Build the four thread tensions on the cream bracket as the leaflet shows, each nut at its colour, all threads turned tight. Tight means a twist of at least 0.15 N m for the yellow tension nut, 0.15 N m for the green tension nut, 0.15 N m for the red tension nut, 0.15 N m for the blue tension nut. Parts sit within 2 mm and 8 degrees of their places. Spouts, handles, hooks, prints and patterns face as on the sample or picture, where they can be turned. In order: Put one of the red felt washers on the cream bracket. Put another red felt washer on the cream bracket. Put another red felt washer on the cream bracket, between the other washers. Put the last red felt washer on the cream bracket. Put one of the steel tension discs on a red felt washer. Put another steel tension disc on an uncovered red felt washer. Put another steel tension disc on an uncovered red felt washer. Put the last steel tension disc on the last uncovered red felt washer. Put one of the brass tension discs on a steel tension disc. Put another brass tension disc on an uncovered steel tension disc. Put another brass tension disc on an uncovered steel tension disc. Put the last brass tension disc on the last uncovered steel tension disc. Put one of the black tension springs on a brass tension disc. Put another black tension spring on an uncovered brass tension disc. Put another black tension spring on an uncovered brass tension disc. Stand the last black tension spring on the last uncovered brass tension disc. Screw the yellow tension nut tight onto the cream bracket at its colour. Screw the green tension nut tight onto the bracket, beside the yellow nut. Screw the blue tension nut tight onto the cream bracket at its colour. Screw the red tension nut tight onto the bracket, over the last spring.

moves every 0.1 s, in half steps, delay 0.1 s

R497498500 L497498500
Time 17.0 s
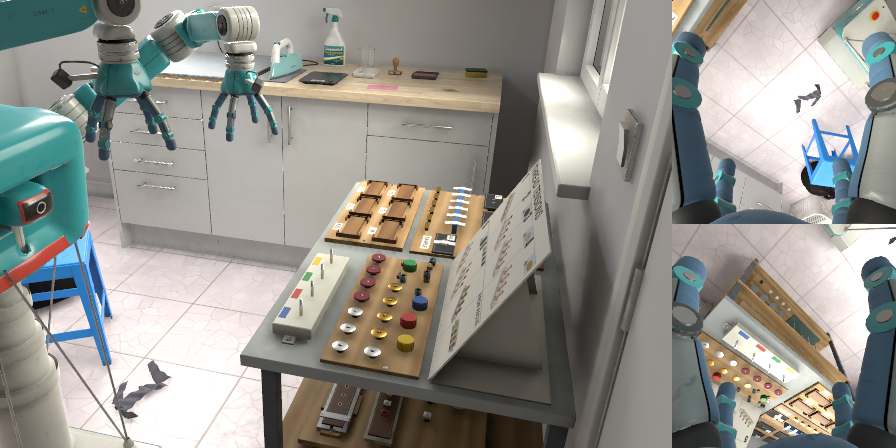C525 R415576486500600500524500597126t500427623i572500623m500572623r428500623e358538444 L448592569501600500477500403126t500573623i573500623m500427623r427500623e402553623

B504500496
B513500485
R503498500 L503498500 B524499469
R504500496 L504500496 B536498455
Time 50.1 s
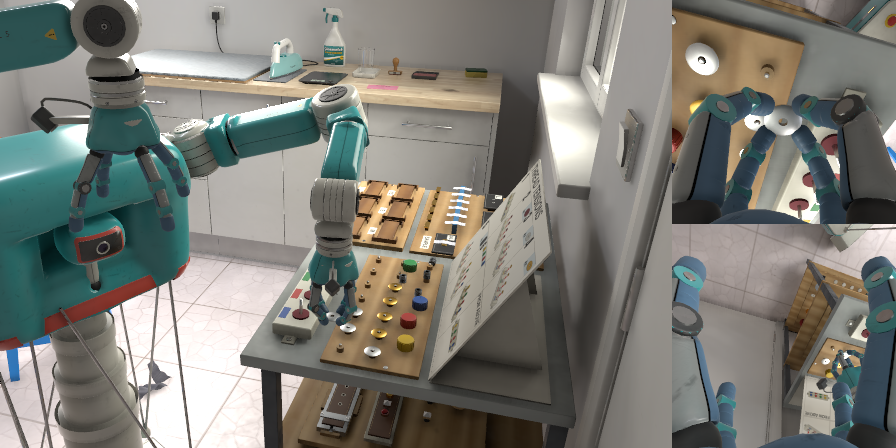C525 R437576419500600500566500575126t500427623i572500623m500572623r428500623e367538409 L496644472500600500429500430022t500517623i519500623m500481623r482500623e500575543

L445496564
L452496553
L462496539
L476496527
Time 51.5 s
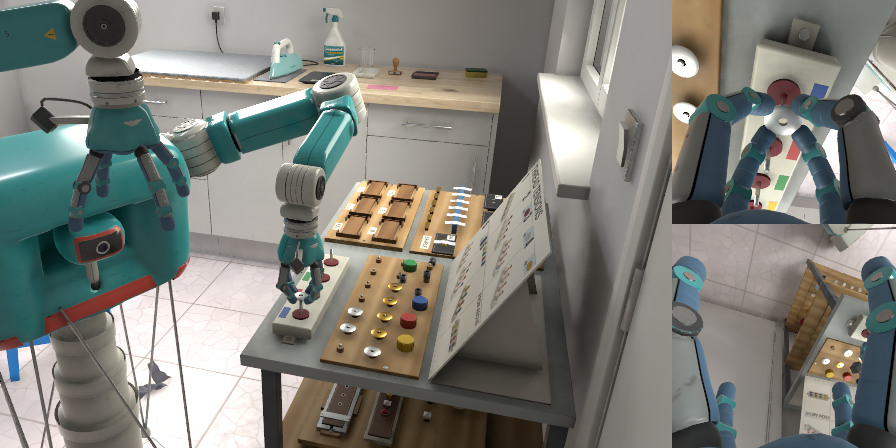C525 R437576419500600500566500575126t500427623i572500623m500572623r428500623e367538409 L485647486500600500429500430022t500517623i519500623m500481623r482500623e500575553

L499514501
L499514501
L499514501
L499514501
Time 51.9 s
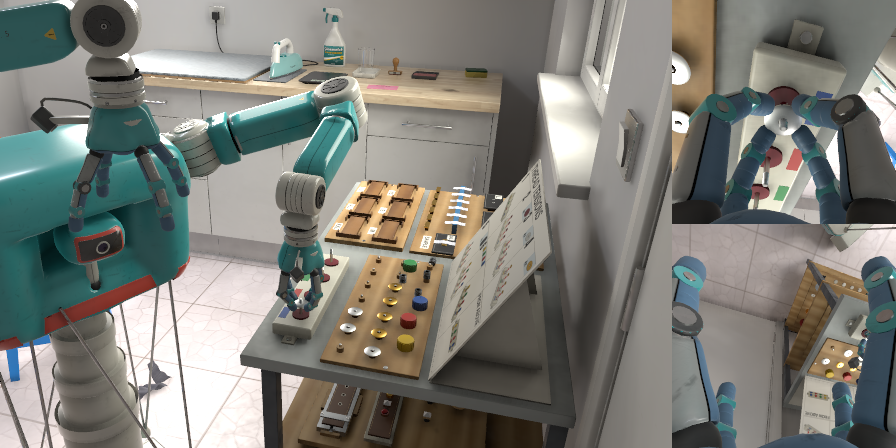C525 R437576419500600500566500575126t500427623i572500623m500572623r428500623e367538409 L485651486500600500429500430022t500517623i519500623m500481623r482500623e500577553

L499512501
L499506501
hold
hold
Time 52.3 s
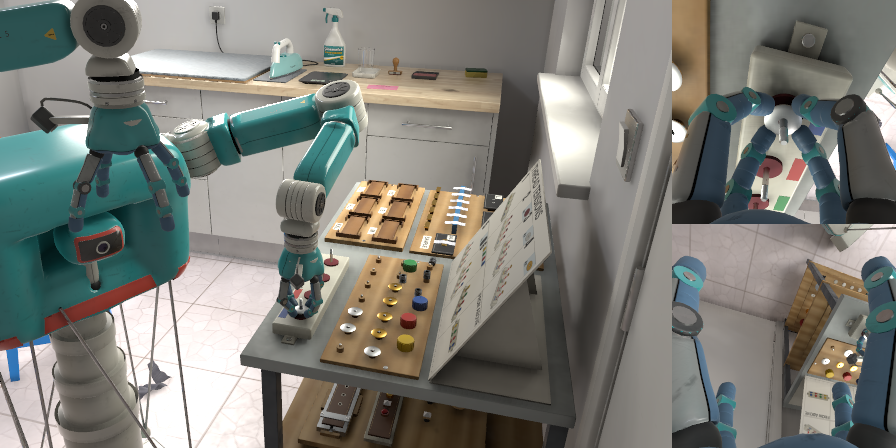C525 R437576419500600500566500575126t500427623i572500623m500572623r428500623e367538409 L485654486500600500429500430022t500517623i519500623m500481623r482500623e501578552

Li497500499m500504499r503500499
Lt500499500i499500500m500501500r501500500
L500490500t500501500i501500500m500499500r499500500
L500482500t500502500i502500500m500498500r498500500
L500470500t500504500i504500500m500497500r496500500e493480502
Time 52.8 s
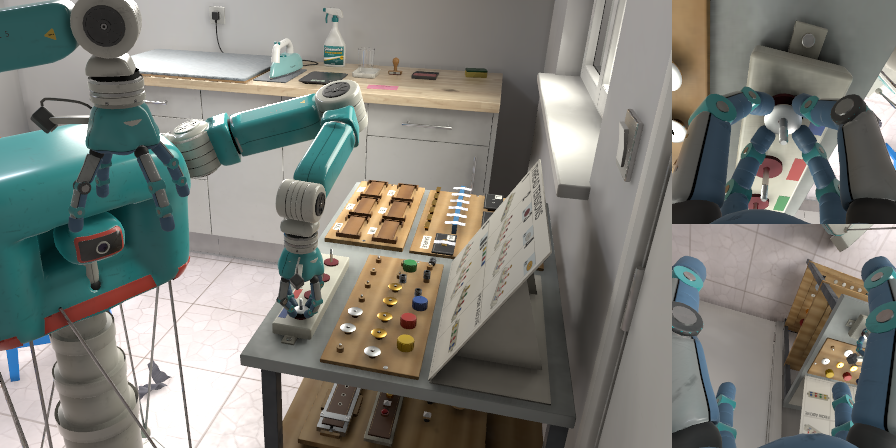C525 R437576419500600500566500575126t500427623i572500623m500572623r428500623e367538409 L485653486500600500429500430025t500518624i519500623m500480623r481500623e501577553

L503458497t500504500i505500500m500495500r495500500
L519450485t500506500m500495500r495500500
L541452470i503500500r496500500
L559476456i502500500
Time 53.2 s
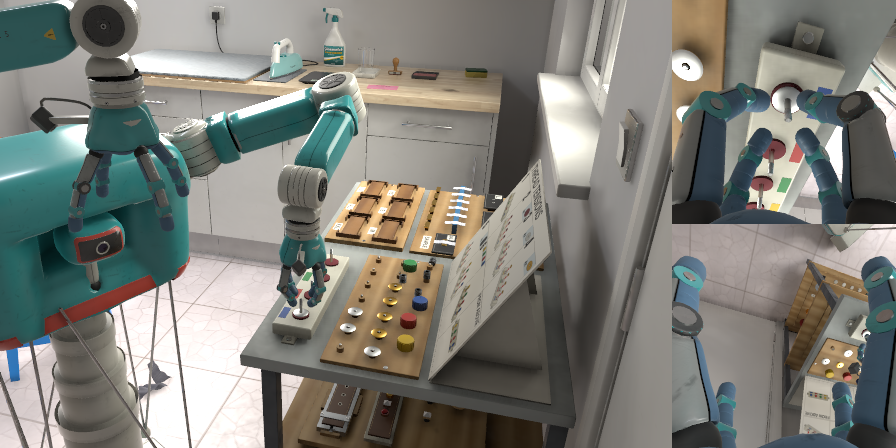C525 R437576419500600500566500575126t500427623i572500623m500572623r428500623e367538409 L488644483500600500429500430034t500524624i524500623m500476623r476500623e499573552

L568502449
L572514444
L572516444
L571520446
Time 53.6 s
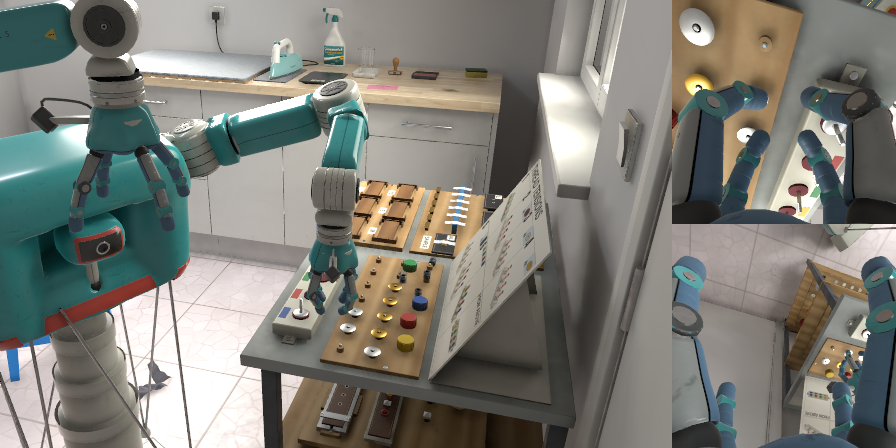C525 R437576419500600500566500575126t500427623i572500623m500572623r428500623e367538409 L503645472499600500429500430037t500526624i525500623m500475623r475500623e500578541

L567524450e497526438
L551536462
L531548477
L514544491
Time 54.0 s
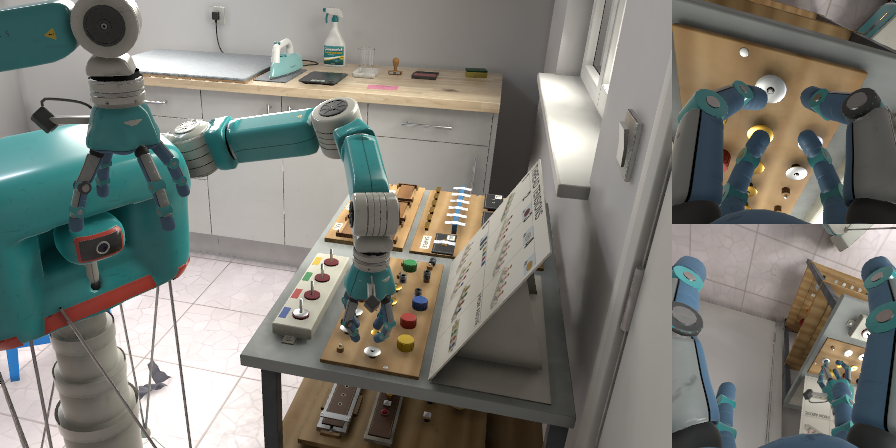C525 R437576419500600500566500575126t500427623i572500623m500572623r428500623e367538408 L516652462499600500429500430037t500526624i525500623m500475623r475500623e500585530

L503530497
L499512501
hold
hold
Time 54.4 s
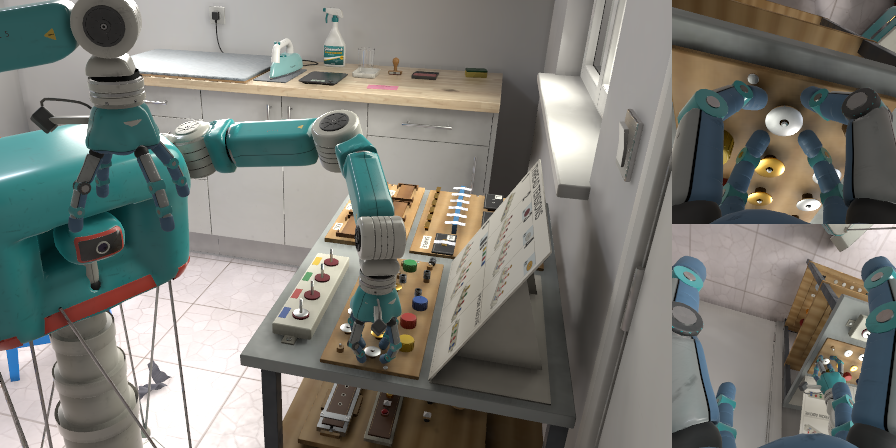C525 R437576419500600500566500575126t500427623i572500623m500572623r428500623e367538408 L517658461500600500429500430037t500526624i525500623m500475623r475500623e500587529

hold
Lt500494500i496500501m500505500r505500500
hold
Lt500494500i495500500m500505500r505500500
Lt500496500i494500500m500506500r505500500
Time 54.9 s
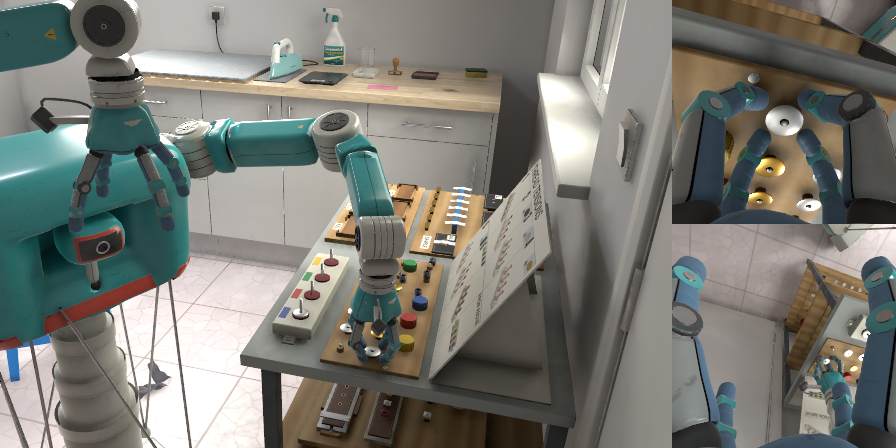C525 R437576419500600500566500575126t500427623i572500623m500572623r428500623e367538408 L517658461500600500429500430029t500521624i523500624m500478623r478500623e500587529

Lt500496498i494500498m500505498r505500498
L499496501t500498500i497500500m500503500r503500500
L499488501t500496498i496500498m500505498r504500498
L499478501i496500498r504500498
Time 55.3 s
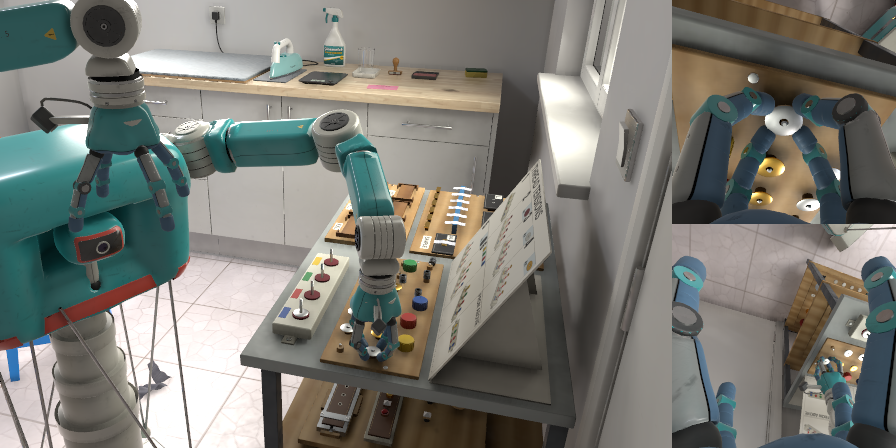C525 R437576419500600500566500575126t500427623i572500623m500572623r428500623e367538408 L517658461500600500429500430024t500518623i519500623m500481623r481500623e500587529

L497466503
L495458506m500505498
L484448523
L470446545
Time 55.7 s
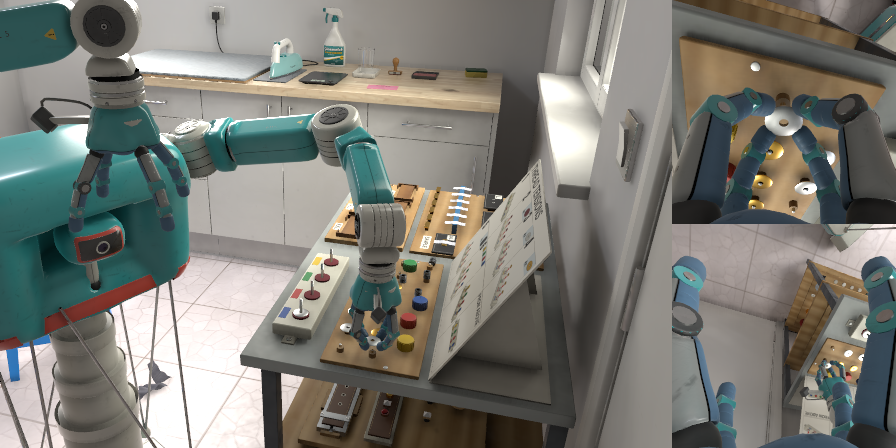C525 R437576419500600500566500575126t500427623i572500623m500572623r428500623e367538409 L516650462500600500429500430023t500518623i518500623m500481623r482500622e500582533

L456462566
L447484576
L444494579
L444496579e494480575
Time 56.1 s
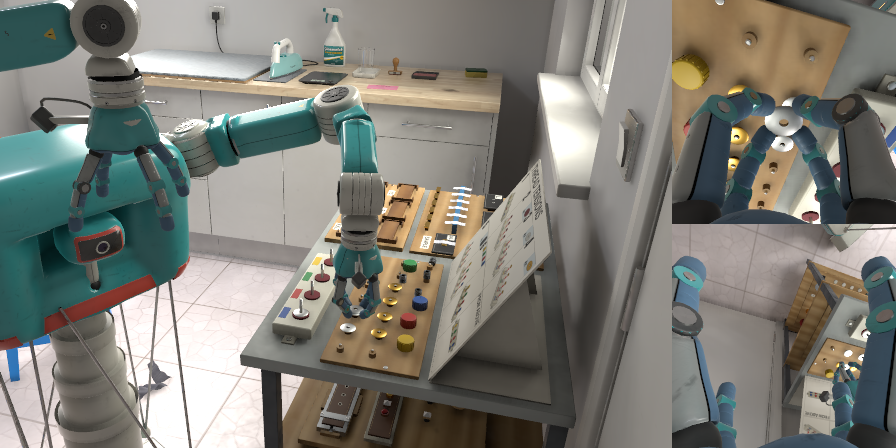C525 R437576419500600500566500575126t500427623i572500623m500572623r428500623e367538408 L506644477500600500429500430023t500518623i518500623m500481623r482500622e500577550

L443496581
L446498581
L451498572
L458496562
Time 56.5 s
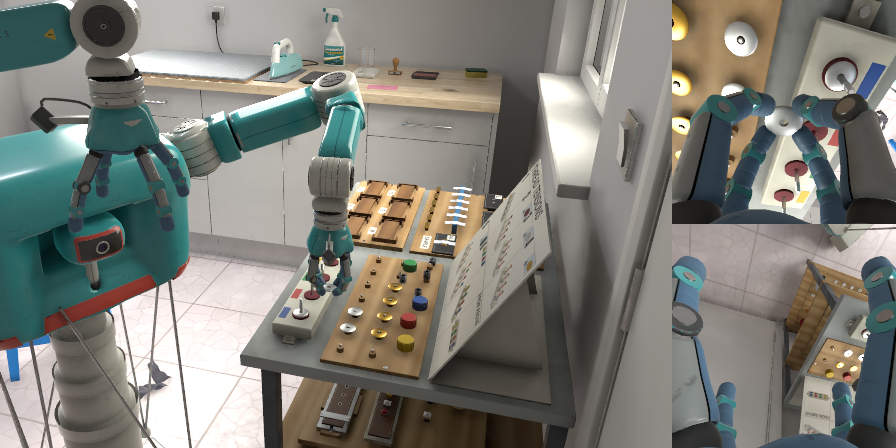C525 R437576419500600500566500575126t500427623i572500623m500572623r428500623e367538408 L495644494500600499429500430023t500518623i518500623m500481623r482500622e498574566

L468496544
L480498528
L489498515
hold
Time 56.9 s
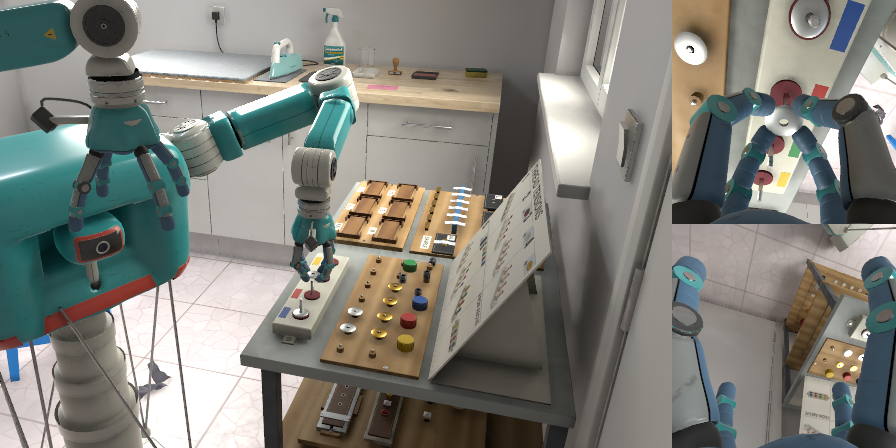C525 R437576419500600500566500575126t500427623i572500623m500572623r428500623e367538408 L489644502500600500429500430023t500518623i518500623m500481623r482500622e496574572

hold
hold
L500506500
L500514500
